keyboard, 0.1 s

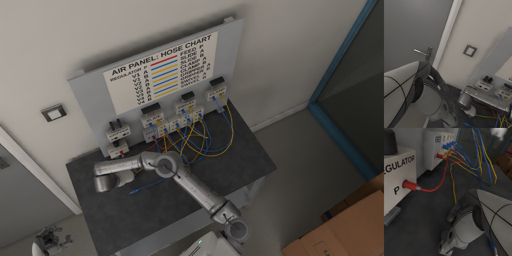R -303 1595 635, -15 94 30, 92 2 40, 12, tips 16 31 122, 18 70 123, 7 47 80, -11 43 71. L -407 1150 244, 50 59 64, 82 -8 -57, 13, tips 16 -30 122, 18 -72 123, 7 -47 80, -11 -43 71. Base. Camera 1598, 2 87 50, 100 -2 0

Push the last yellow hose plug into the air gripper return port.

L> x1
